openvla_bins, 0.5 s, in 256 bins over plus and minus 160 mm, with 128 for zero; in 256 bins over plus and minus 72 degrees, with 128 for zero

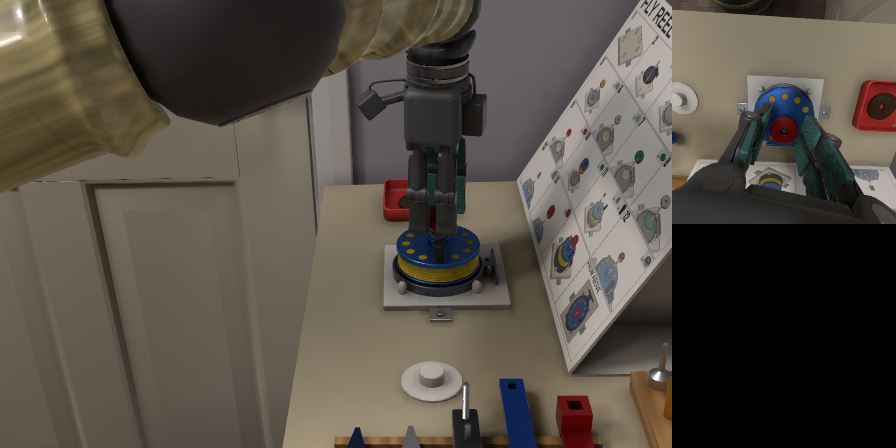R 112 -18 971, 6 87 48, 29 -48 83, 41. Camera 548, -6 -88 -48

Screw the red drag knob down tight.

128 128 127 128 126 127 46
